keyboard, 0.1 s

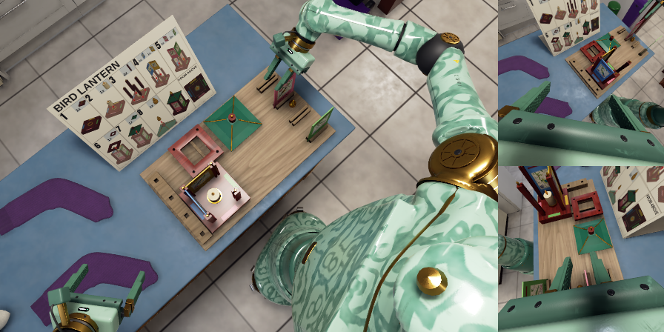R 70 867 443, -46 78 -43, -68 0 74, 34. L -283 721 -67, 8 77 63, 99 0 -12, 110. Base. Camera 1938, 0 98 22, 100 0 0

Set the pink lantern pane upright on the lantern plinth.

R> d15 f6 w10
